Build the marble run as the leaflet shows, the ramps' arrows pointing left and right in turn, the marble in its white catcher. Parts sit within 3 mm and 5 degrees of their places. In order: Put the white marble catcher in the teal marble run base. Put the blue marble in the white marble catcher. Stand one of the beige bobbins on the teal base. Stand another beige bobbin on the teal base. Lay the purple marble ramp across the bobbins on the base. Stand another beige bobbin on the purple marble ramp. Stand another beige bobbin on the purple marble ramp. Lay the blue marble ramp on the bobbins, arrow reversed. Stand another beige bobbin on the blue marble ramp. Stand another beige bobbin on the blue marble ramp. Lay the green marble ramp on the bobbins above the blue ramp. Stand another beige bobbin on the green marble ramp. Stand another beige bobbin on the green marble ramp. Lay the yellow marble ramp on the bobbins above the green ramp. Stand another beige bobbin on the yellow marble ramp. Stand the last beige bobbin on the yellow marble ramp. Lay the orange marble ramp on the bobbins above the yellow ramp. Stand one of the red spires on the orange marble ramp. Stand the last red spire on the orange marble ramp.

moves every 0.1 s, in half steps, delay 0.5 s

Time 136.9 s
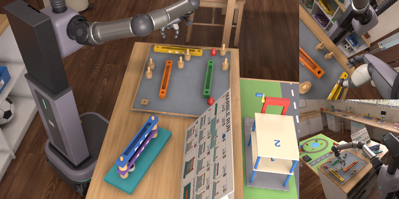C545 R514745609500600499401500511043t513512605i520567606m505567605r491534556e486696558

hold
hold
hold
R507500497500510500500
R518500487500524500500
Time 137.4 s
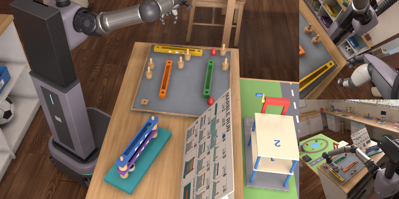C545 R514744628500600499400500502043t513512605i520567606m505567605r491534556e490697575

R534502475500542500500
R548504465500558500500
R559504459500572500500
R568504454500582500500
R570504452500586498500
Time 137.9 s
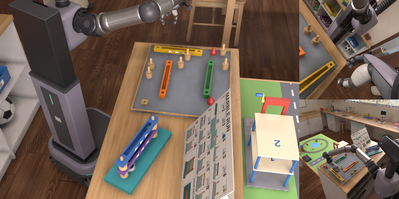C545 R515744627500600500400500507043t513512605i520567606m505567605r491534556e490697574

R570506452500586498500
R570506452500586500500
R570506452500584500500e492550460
R572504453500584500500e495558467
R572504453498586500500e495564469
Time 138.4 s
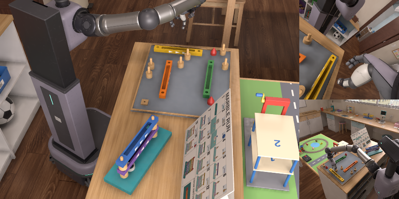C545 R528746618500600500418500557043t513512605i520567606m505567605r491534556e489703565

R572506453498586500500
R571506451498588500500
R571504451500586498500
R570504452500586498500
R572504453500586498500
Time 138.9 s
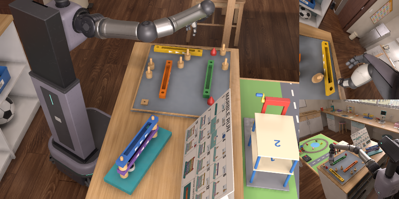C545 R544747608500600500468500595043t513512605i520567606m505567605r491534556e488713557

R572506453500586498500
R572504453500586498500
R570506452498586500500
R568504454498584500500
R566506456498580500500
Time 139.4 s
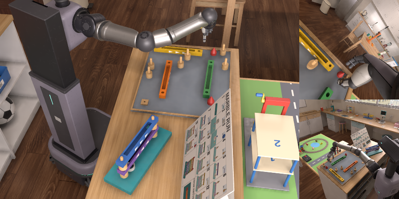C545 R560749597499600500532500595043t513512605i520567606m505567605r491534556e486721553

R559508463498572498500
R549514469498560498500
R536526477500544498500e511488522
R523536485500530498500
R511534492
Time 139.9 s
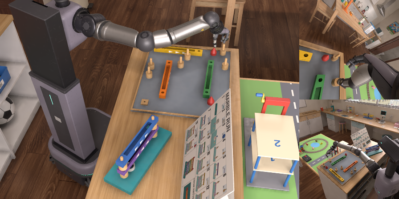C545 R576750587499600500582501557043t513512605i520567606m505567605r491534556e487718554

R503522496
R498510500
R496504501
hold
hold
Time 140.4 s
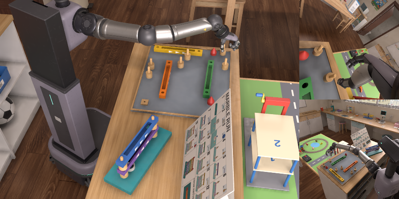C545 R584756582500600500596500527043t513512605i520567606m505567605r491534556e489716559

hold
R493512503
R489530504
R489550502
R492564501
R496570501
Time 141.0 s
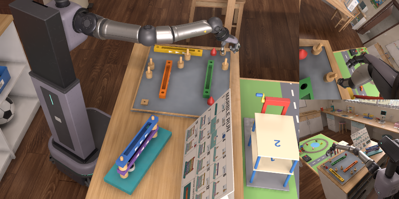C545 R584758582500600500596500527043t513512605i520567606m505567605r491534556e489716558

R498570502
R498558502
R496544499
R496526499
hold
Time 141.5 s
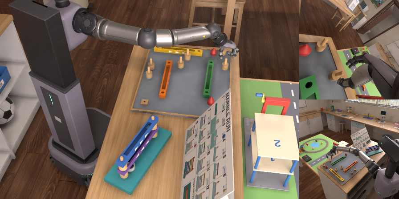C545 R583768582500600500596500527043t513512605i520567606m505567605r491534556e488719557

hold
hold
Rt501508500i498495500m498494500
Rt501511500i498491500m498491500
Ri499491500m499491500
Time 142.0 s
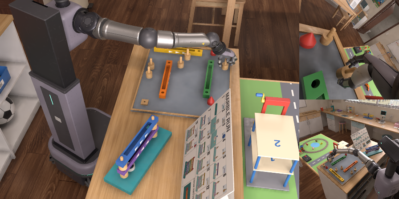C545 R583778582500600500596500527043t513512605i520567606m505567605r491534556e489719559

Ri499493500m500493500
Rt500506499i499492499
Rt500509498i499491498m500494499
Rt501512497m500493498
Rt501516496m500492497
Rt501518496m500492497
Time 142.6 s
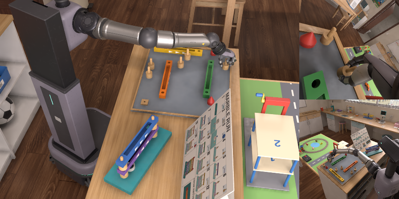C545 R583778582500600500596500527027t514519605i518560606m504558606r491534556e489719559

Rt500520495
hold
hold
R498482502
R498462502
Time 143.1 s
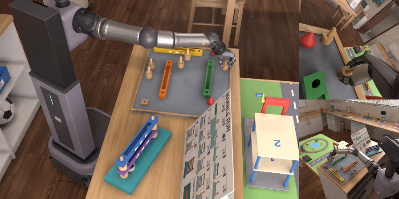C545 R583778582500600500596500527025t514519605i517558606m503556606r491534556e489719559

R498434502
R494412501
R478394500500498502500
R458384499500496502500
R425390498500492500500
R400398494500488500500e462576449
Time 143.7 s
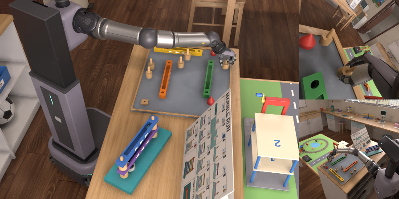C545 R583774582500600500596500527025t514520605i517559606m503556606r491534556e489719558

R382408491500488500500e457568451
R380416489498488500500
R390428491498488500500
R406440495500488500500
R425456498500490502500
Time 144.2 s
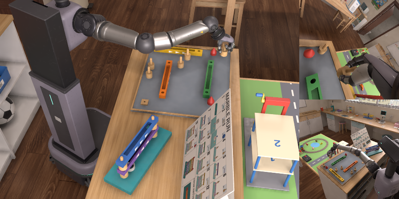C545 R575752582500600500595500531025t514520605i517559606m503556606r491534556e484728550

R443470501500492502500
R463490502
R479506503
R491512503
hold
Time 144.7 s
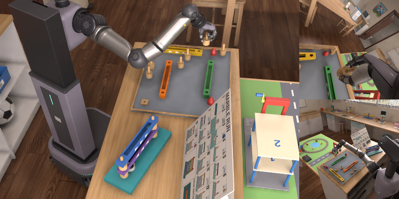C545 R552736580501600500592499538025t514520605i517559606m503556606r491534556e477737543

hold
hold
hold
hold
hold
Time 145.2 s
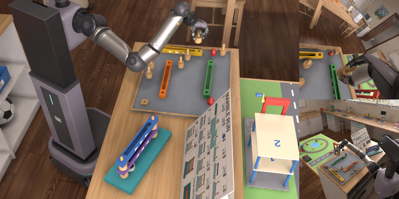C545 R546735580500600500591500541025t514520605i517559606m503556606r491534556e475739542

R500498502
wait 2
R500500502 B499500496
B497499486
B494498471
B490497456
B488497444
B486496435
B485496430
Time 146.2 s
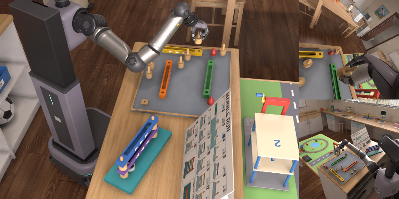C545 R546736577500600500592500539025t514520605i517559606m503556606r491534556e474739540

B484496428
B485497430
B486497436
B488497446
B491497458
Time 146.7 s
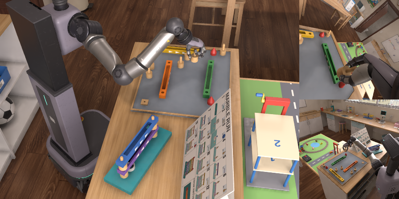C545 R536736537500600500598500519025t514520605i517559606m503556606r491534556e458739516

B495498473
B498499487
B500499491
B502496481
B503491465
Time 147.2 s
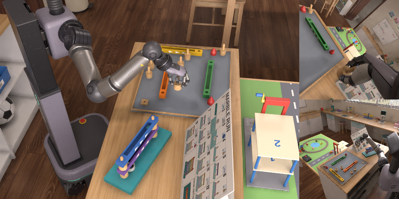C545 R516735498500600500600500497025t514520605i517559606m503556606r491534556e436739495

B504487451
B504484440
B505482433
B505481429
B505482428
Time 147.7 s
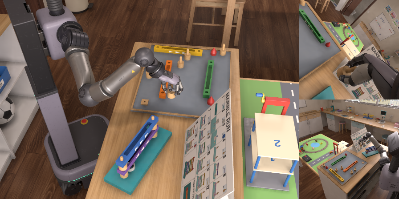C545 R510735486500600500599500490025t514520605i517559606m503556606r491534556e430739489

B504483431
B504485439
B504487450
B503490462
B502494477
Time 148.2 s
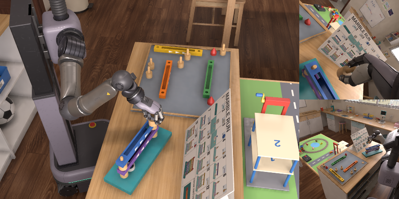C545 R488736448500600500594500465025t514520605i517559606m503556606r491534556e411739471

hold
hold
hold
hold
hold
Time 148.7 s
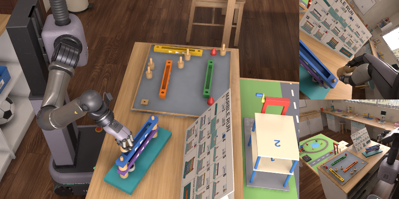C545 R468736426500600500587500450025t514520605i517559606m503556606r491534556e396739462

R496512501
R489524502
R489538502
R492542501
R498536502
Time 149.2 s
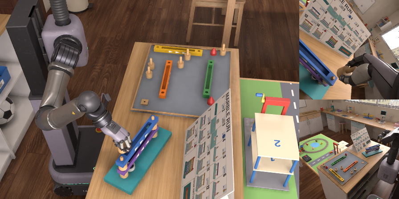C545 R468736426500600500587500450025t514520605i517559606m503556606r491534556e396739462

R500524502
hold
hold
hold
hold
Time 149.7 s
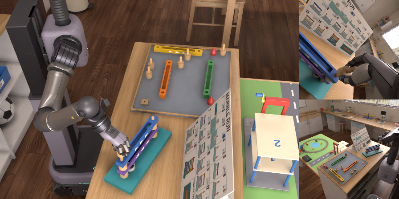C545 R466743426500600500587500450025t514520605i517559606m503556606r491534556e392743464

R500500502
R500502500
R500504500
R500508500
R500510502
R500512502
R500512502
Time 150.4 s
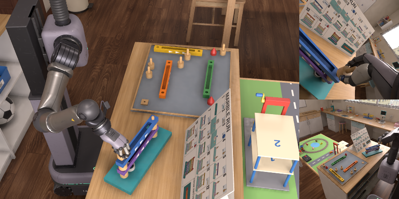C545 R466745426500600500587500450025t514520605i517559606m503556606r491534556e392744464

R500514502
R500514502
R500512502
R502508502
hold
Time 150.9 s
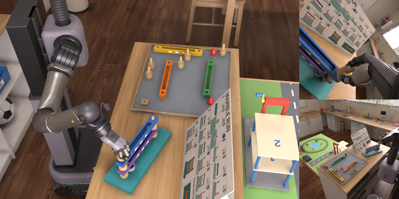C545 R466747426500600500587500450025t514520605i517559606m503556606r491534556e391745465

hold
R502500502
hold
hold
hold
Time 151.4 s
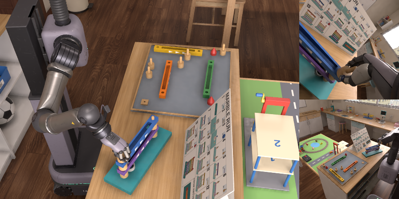C545 R466749426500600500587500450025t514520605i517559606m503556606r491534556e390746465

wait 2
R500500502t498502500i500494499m501499500
Rt499501500i500498500m500499500
Rt500499500i500501500m500501500
Rt501499500i500503500m499502500
Rt501498500i499504500m499503500
R502496502t500497500i499505500m500504500
R502480502t499493499i501507499m501509499
R502460502i502505499m502507499
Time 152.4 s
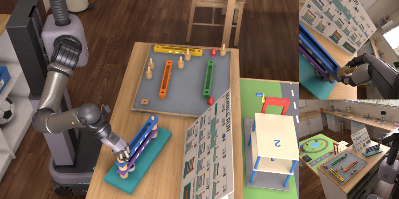C545 R466749426500600500587500450027t513518605i517559606m503557606r491534556e390746465

R501434504t499496499
R504420513t499499500i502500500m502501500
R517426543500502500500
R530446576500504500500
R545474612500506500500
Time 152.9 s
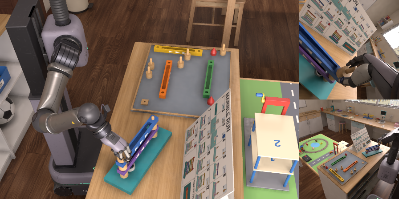C545 R466747426500600500587500450041t513512605i518567605m503566605r491534556e391745464

R554498634500506500500
R558512647500508500500
R557520651500508500500
R557522653500508500500
R552522654502508500500
